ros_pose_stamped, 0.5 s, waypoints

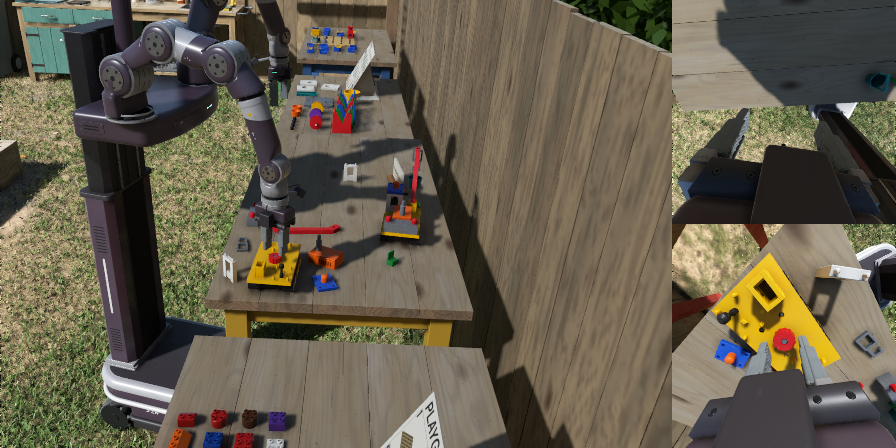R 467 -223 894, -1 1 -100, -96 28 1, 41. L 209 515 1070, 0 0 -100, 0 -100 0, 94. Base. Camera 953 -1505 1677, -22 86 -46, 96 26 4
right_pose: {position: {x: 0.4671, y: -0.2232, z: 0.8941}, orientation: {x: 0.600, y: -0.800, z: -0.005, w: 0.001}}
right_gripper: {position: 0.0409}
left_pose: {position: {x: 0.2088, y: 0.5151, z: 1.0703}, orientation: {x: 1.000, y: 0.000, z: -0.001, w: 0.001}}
left_gripper: {position: 0.0940}
base: {forward: 0.0000, left: 0.0000, turn_left: 0.000}

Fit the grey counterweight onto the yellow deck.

right_pose: {position: {x: 0.4666, y: -0.2228, z: 0.9044}, orientation: {x: 0.600, y: -0.800, z: -0.005, w: 0.002}}
left_pose: {position: {x: 0.2089, y: 0.5152, z: 1.0701}, orientation: {x: 1.000, y: 0.000, z: -0.001, w: 0.001}}
